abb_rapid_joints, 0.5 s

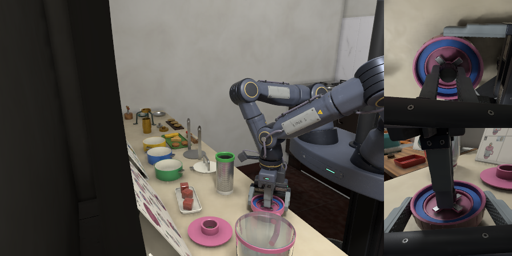R joints -5 82 2 113 142 78 -25, 453 87 44, 62 77 -14, 78 -63 0, 103. L joints 11 56 34 102 -64 55 -162, 456 93 60, 0 1 -100, -70 -72 0, 24. Torso joints 513. Base. Camera 937 769 572, -30 -90 -31, -94 33 -3
T_ROB_R: MoveAbsJ [-5.4,81.9,1.5,113.2,142.1,77.5,-24.9], vmax, fine, tool0;
T_ROB_R: g_MoveTo 103.3;
T_ROB_L: MoveAbsJ [10.8,55.8,33.7,101.9,-63.8,55.2,-162.1], vmax, fine, tool0;
T_ROB_L: g_MoveTo 23.8;
Set_torso [512.7];
Set_base [0.0,0.0,0.0];

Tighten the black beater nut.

T_ROB_R: MoveAbsJ [-5.4,82.1,1.4,112.8,141.7,77.3,-24.7], vmax, fine, tool0;
T_ROB_R: g_MoveTo 94.8;
T_ROB_L: MoveAbsJ [26.2,70.6,58.8,101.7,-82.6,75.9,-172.7], vmax, fine, tool0;
T_ROB_L: g_MoveTo 0.5;
Set_torso [513.9];
Set_base [-0.1,0.2,0.0];
